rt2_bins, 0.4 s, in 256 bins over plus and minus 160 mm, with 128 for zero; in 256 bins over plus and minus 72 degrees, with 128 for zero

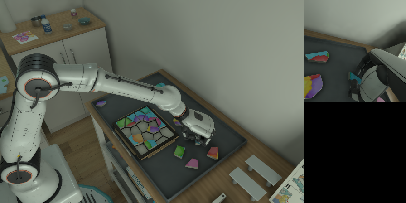R 689 -221 12, 0 0 -100, 78 -62 0, 4, tips 25 48 154, 26 85 156, 9 62 96, -14 58 86, -30 57 77. Base. Camera 194 -623 807, 41 61 -68, 82 -58 -3

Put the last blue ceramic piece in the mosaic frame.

0 129 128 135 128 128 128 255 128 128 128 128 128 128 128 129 123 127 129 125 128 129 125 128 128 128
